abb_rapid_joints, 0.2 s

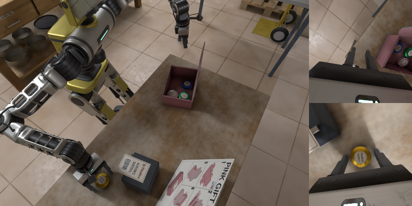R joints 116 124 -120 117 -114 68 -160, 276 -541 16, 35 -14 -93, -37 -93 0, 78. L joints 119 53 -118 110 -85 73 -118, 459 236 130, 21 0 -98, 13 -99 3, 30. Torso joints 382. Base. Camera 552 -661 846, -17 54 -82, 96 27 -2
T_ROB_R: MoveAbsJ [115.8,124.3,-120.4,117.3,-113.8,68.1,-159.8], vmax, fine, tool0;
T_ROB_R: g_MoveTo 77.9;
T_ROB_L: MoveAbsJ [118.6,52.5,-118.4,110.0,-85.3,72.6,-118.0], vmax, fine, tool0;
T_ROB_L: g_MoveTo 30.0;
Set_torso [381.6];
Set_base [0.0,0.0,0.0];

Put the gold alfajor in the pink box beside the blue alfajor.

T_ROB_R: g_MoveTo 74.9;
Set_base [0.0,-0.1,0.0];
